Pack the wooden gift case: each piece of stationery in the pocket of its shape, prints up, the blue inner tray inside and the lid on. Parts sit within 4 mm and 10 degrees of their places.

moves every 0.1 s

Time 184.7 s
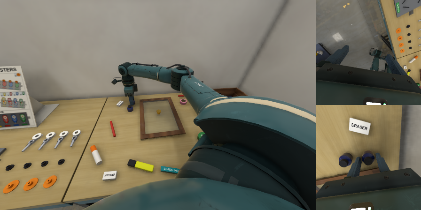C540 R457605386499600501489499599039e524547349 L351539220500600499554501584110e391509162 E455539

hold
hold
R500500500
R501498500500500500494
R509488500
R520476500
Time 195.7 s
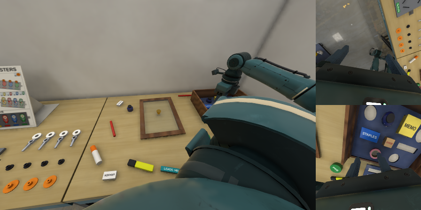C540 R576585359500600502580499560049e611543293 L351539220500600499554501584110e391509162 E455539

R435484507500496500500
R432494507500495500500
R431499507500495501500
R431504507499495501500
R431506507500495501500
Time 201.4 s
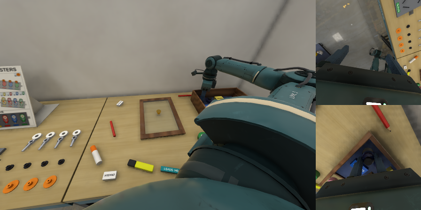C540 R568598386500600501541499591034e600539317 L351539220500600499554501584110e391509162 E455539

hold
R500500500500499500500
R500499500
hold
R499500500
R499504500
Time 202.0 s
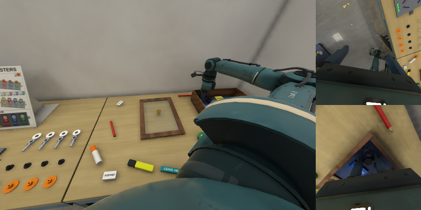C540 R568599386500600501541499591034e600539317 L351539220500600499554501584110e391509162 E455539

R499508499
R500510499
R500509500
R500506500
hold
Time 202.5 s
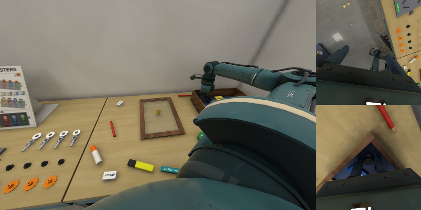C540 R568604386500600501541499591034e600539318 L351539220500600499554501584110e391509162 E455539

hold
R500500500500500501510
R500500500500500501507
hold
hold
R500498500
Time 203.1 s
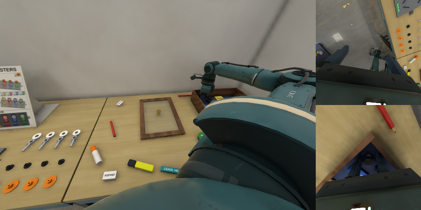C540 R568604386499600501541499591041e600539317 L351539220500600499554501584110e391509162 E455539

R500485500
R500468500
R497451498500501500500e501503500
R492445495
R480458488500502500500
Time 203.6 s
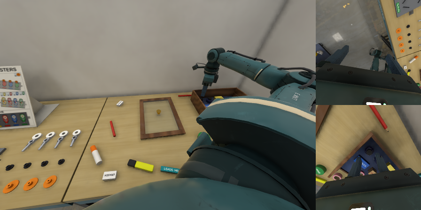C540 R567585385499600502541499591041e600540317 L351539220500600499554501584110e391509162 E455539

R467477479500503499500
R454494472500504499500
R447503467499505500500
R443507465499506501500
R442508464499506501494
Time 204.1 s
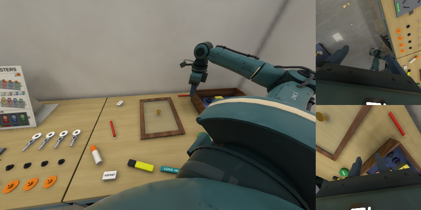C540 R543581370499600502549499587041e599539319 L351539220500600499554501584110e391509162 E455539

R442508464499506500500
R442508464499506500500
R442508464500506501500
R442508464500506501500
R443508464499507501500
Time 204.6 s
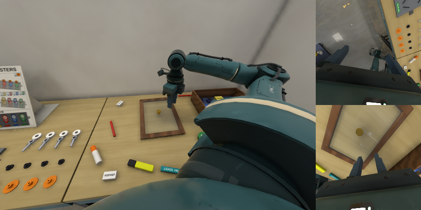C540 R513585352499600502558499581035e586540332 L351539220500600499554501584110e391509162 E455539

R442508464499507501500e453501532 Le500500500
R442507464499506501500e447499531
R443507465500506500500e441500528
R443508464499506500500e436502524
R443507464499507501500
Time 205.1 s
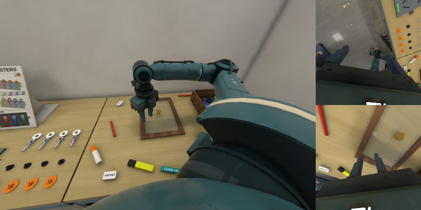C540 R483589332499600501567500574035e557541348 L351539220500600499554501584110e391509162 E455539

R443507465500507501500
R443508465500506501500
R444508464500505501500
R444508465500504501500
R445508466500503500500e436501486
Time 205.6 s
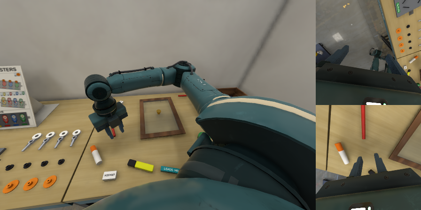C540 R454592313499600501574500567035e520544349 L351539220500600499554501584110e391509162 E455539

R448508468499502500500
R459507475
R472507483
R486505493
R495502498
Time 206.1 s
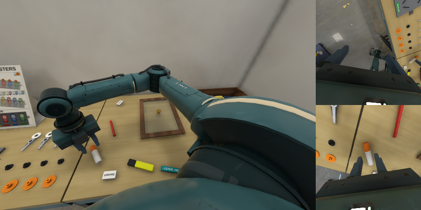C540 R435595301499600500576501565035e500544341 L351538220500600499554501584110e391509162 E455539

R499500501
hold
R500501500
R502504498
R503508497
R504510497
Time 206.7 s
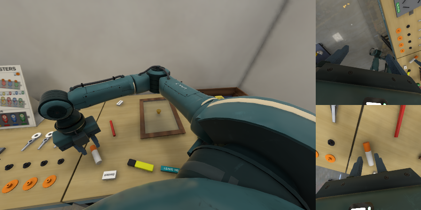C540 R435597301499600500576501565035e500545341 L351538220500600499554501584110e391509162 E455539

R504511497500501500500
R502515498
R501519499
R500515500
R500507500500500500479
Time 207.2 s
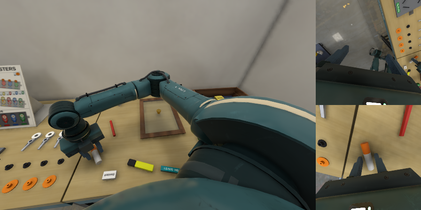C540 R436605300499600500576501565035e500549341 L351538220500600499554501584110e391509162 E455539

hold
hold
hold
R500500500
hold
R502499501500500500493
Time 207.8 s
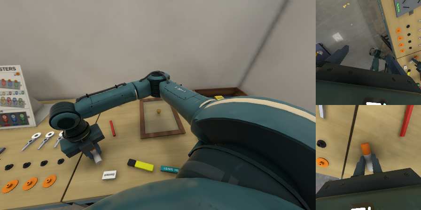C540 R436605300499600500576501565020e500549341 L351538220500600499554501584110e391509162 E455539

R512493507
R525486514500501501500
R542483524500504500500e546489519
R555485531500507500500e560489519
R561487533500512500500e571491516
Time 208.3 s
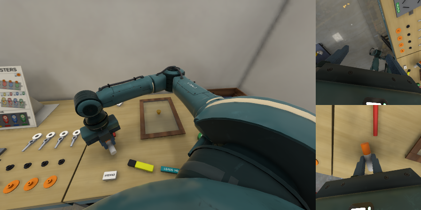C540 R453600309498600500579502561020e519547348 L351539220500600499554501584110e391509162 E455539

R562488533500517499500e573492509
R563488533500523499500e576491501
R564489532500526499500e579491493
R564489531500528499500
R564488531500528499500
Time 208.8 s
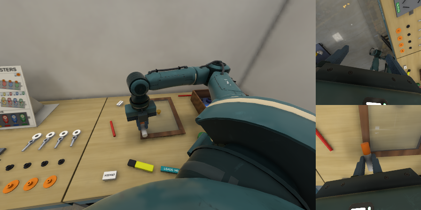C540 R485594326498600501597502524020e559542347 L351539220500600499554501584110e391509162 E455539

R564489530499528499500
R565489530499529499500
R566489529500529499500
R565489528500528499500
R565489527500528500500
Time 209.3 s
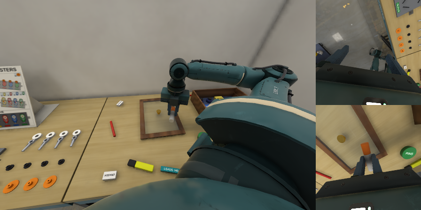C540 R519588342498600501596502473020e594540325 L351539220500600499554501584110e391509162 E455539

R566489527500528500500e536500452
R566489526500528499500e527502457
R566488526500528499500e521503462
R567488526500528499500e515502468
R566489525500528499500e511502475
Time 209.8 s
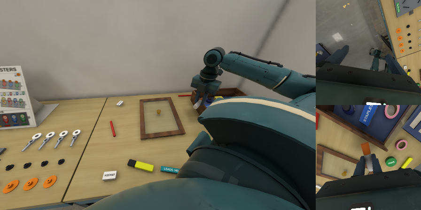C540 R554582356499600501571502430020e608540303 L351539220500600499554501584110e391509162 E455539

R567490524500528499500
R567491523500528499500e505488484
R568495523501527499500e503485489
R568500523501526499500e501492496
R566509521501521500500
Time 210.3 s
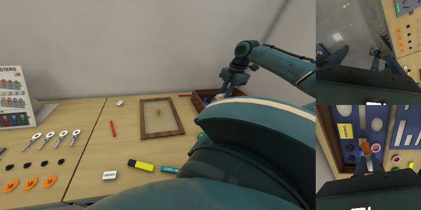C540 R590578368499600501528501404020e611537296 L351539220500600499554501584110e391509162 E455539

R563520520500517500500
R553535517500511499500
R538546513501506498500
R521543507
R509532504
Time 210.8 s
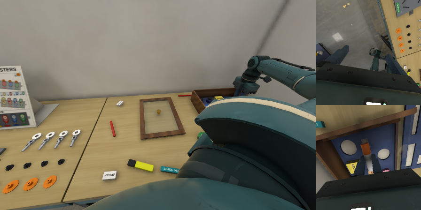C540 R614596375499600501510501401020e610538298 L351539220500600499554501584110e391509162 E455539

R501517502500500500500
R499506501
hold
hold
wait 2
R499500501
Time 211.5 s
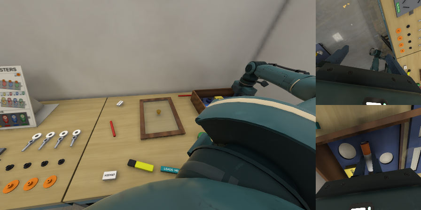C540 R614600375499600501510501401020e609539299 L351539220500600499554501584110e391509162 E455539

hold
hold
hold
R500504500
R500507501499500499500
R499510501
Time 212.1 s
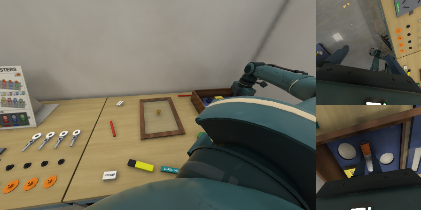C540 R614602376500600501510501401020e609539300 L351539220500600499554501584110e391509162 E455539

R500510500
R500506499
hold
hold
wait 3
R501501500
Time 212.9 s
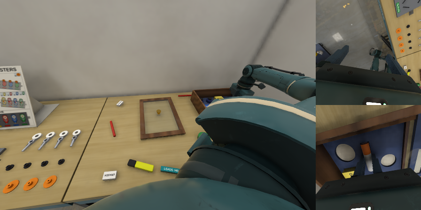C540 R614604376500600501510501401020e609540301 L351539220500600499554501584110e391509162 E455539

hold
hold
R501501500500500500510
R501501500500500500506
hold
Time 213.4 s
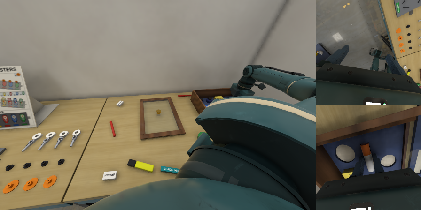C540 R614604376500600500510500401026e609540301 L351539220500600499554501584110e391509162 E455539

hold
R498492499
R496478499
R488470496500491500500e502496493
R473470493500477500500e503498490 Le501499499
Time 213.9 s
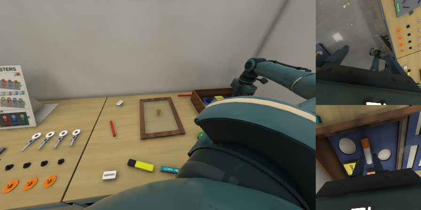C540 R610595374500600501519501402026e610537299 L351539220500600499554501584110e391509162 E455539

R461475490500464500500e503498491
R458482489500457500500e502496494
R457488489500453500500e501500497
R456489489500453500500e500501500
R455489488500454501500e499501503
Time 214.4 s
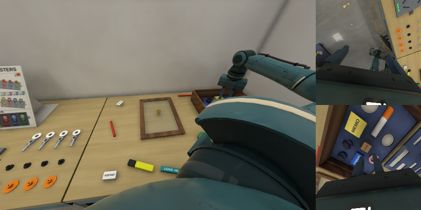C540 R588587368501600502584500445026e611538296 L351539220500600499554501584110e391509162 E455539

R454489487499456501500e498500506
R457489489500466501500e497499508
R465490491500482500500e497501509
R477493494500494500500
R490496498
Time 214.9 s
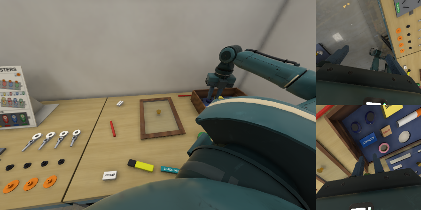C540 R570582364500600502599500483026e610538299 L351539220500600499554501584110e391509162 E455539

hold
R500500500
hold
B497498496
B488492484
B476483467
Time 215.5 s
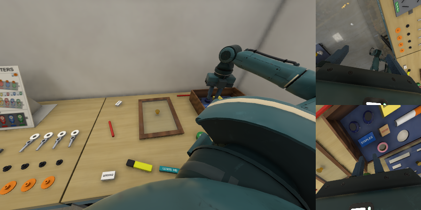C540 R570582364500600502599500483026e610538299 L351540220500600499554500584110e392509162 E455539

B465476452
B458473444
B456472443
R500499499500499500500 B461475449
B470480459
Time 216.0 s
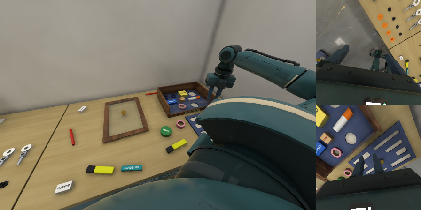C540 R570582364500600502599501483026e609538299 L351539220500600499554501584110e391509162 E455539

B482488474
hold
hold
hold
hold
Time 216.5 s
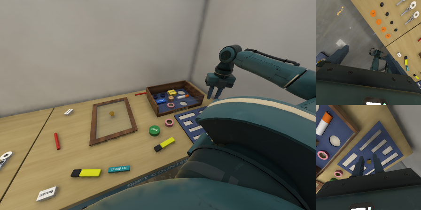C540 R570582364500600502599500484026e610538299 L351539220500600499554501584110e392509162 E455539

hold
hold
hold
E504500
E515500
E527500
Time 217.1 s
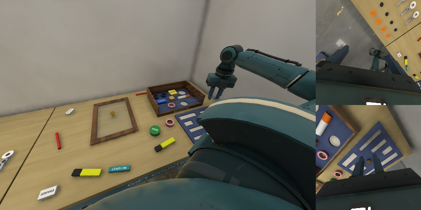C540 R572582362500600502598500482026e611538297 L351539222500600499555501583110e390509163 E456539

E529500
hold
hold
hold
hold
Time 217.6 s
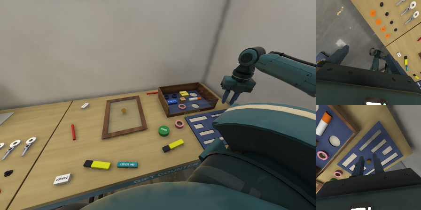C540 R586582354500600502596500472026e617538286 L351539237500600499563501577110e384509175 E462539

hold
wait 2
R487501496
R472502493500500500532
R457506490
R447511487
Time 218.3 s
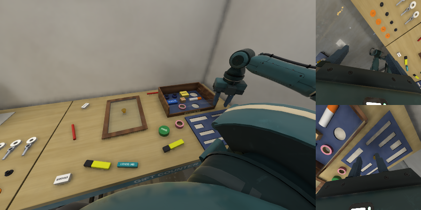C540 R572583351500600502596500472043e616538288 L351539237500600499563501577110e384509175 E462539

R442515486e493504525
R442516486
R442516486
R442516486
R445516487
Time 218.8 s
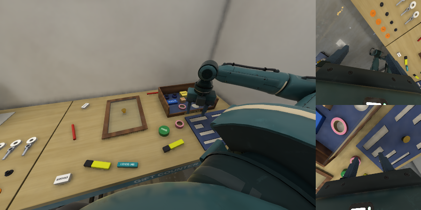C540 R542592344500600502596500472058e610539305 L351539237500600499563501577110e384509175 E462539

R450516488
R461514490
R473511494
R487506497
hold
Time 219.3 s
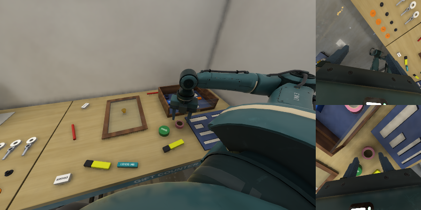C540 R527597340500600502596501472058e600541319 L351539237500600499563501577110e384509175 E462539

hold
hold
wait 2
R499499501
hold
R499500501
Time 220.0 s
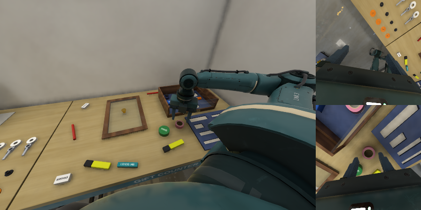C540 R526597340500600502596501472058e600541320 L351539237500600499563501577110e384509175 E462539

hold
hold
R500510499
R501519499
R501520499
R500514500
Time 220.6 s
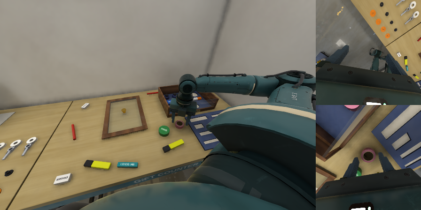C540 R527603340500600502596501472058e600541320 L351539237500600499563501577110e384509175 E462539

R500508500
R500505500500500500479
hold
hold
hold
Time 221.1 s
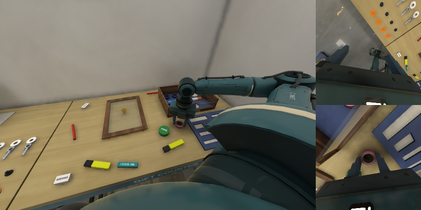C540 R526606340500600502596501472042e599542320 L351539237500600499563501577110e384509175 E462539

hold
hold
R500497500500500500494
R501484501
R503470503
R510457511
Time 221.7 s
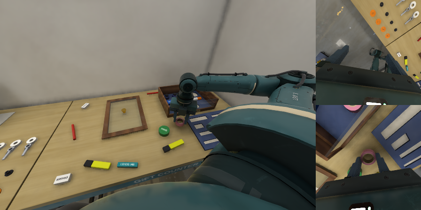C540 R527599340499600502596501472042e600541319 L351539237500600499563501577110e384509175 E462539

R518450522
R526454533
R533464540
R538475546
R540486548
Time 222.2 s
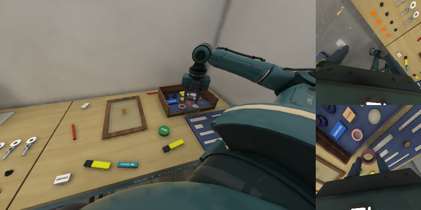C540 R541578358499600501596501472042e603539316 L351539237500600499563501577110e384509175 E462539

R538505547
R535523543
R525540532
R516549520
R507543509
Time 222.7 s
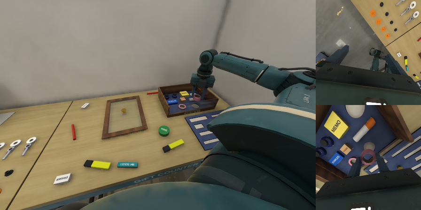C540 R556591377500600501596501472042e602539316 L351539237500600499563501577110e384509175 E462539

R503531503
R500516501
R500506500
hold
hold
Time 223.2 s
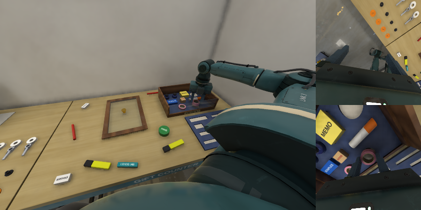C540 R557599378500600502596501472042e602540316 L351539237500600499563501577110e384509175 E462539

R501502499500501500500
R501504498499502500500
R501506499
R500507500
R500508500
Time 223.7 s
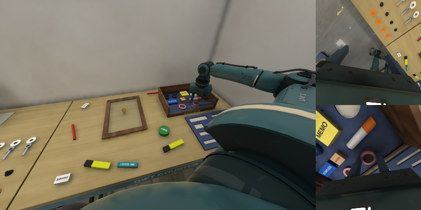C540 R557602377500600501596500471042e602540316 L351539237500600499563501577110e384509175 E462539

R500508500
R500505500
R500502500
hold
hold
R500500500500500500510
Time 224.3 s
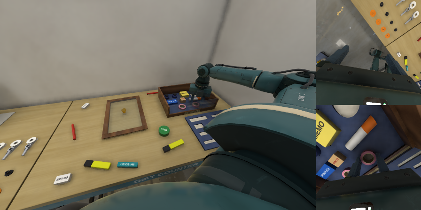C540 R557604377500600501596500471042e602540317 L351539237500600499563501577110e384509175 E462539

R500500500500500500507
hold
hold
R500492500
R499478499
